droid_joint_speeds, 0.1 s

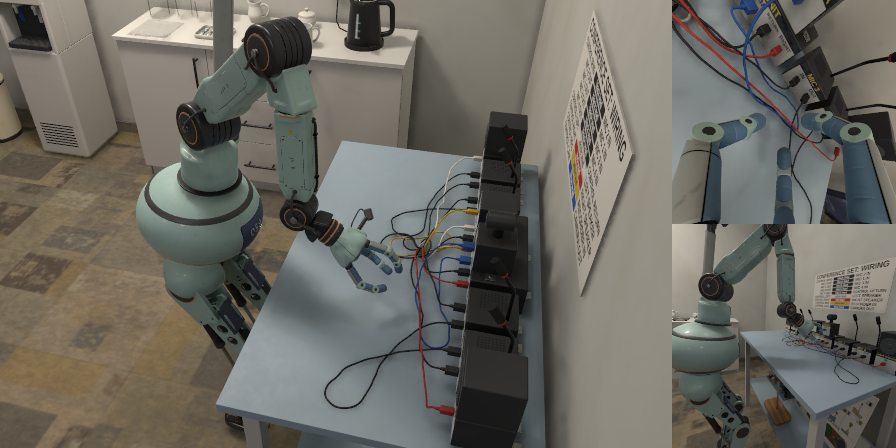R joints 32 34 135 -35 -53 70, 469 -192 109, 82 -2 -57, 24 -89 38, 47, tips 0 -32 146, 27 15 146, -27 16 146. Torso joints 286. Base. Camera 596 -1158 1027, -20 76 -62, 97 25 0

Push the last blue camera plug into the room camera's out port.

[-0.73, -0.10, 0.23, 0.84, -0.06, -0.21, 0.75, 0.000, 0.016, -0.014, -0.038, -0.016, -0.024, 0.037, -0.026, -0.024, 0.000, 0.000, 0.000, 0.00]
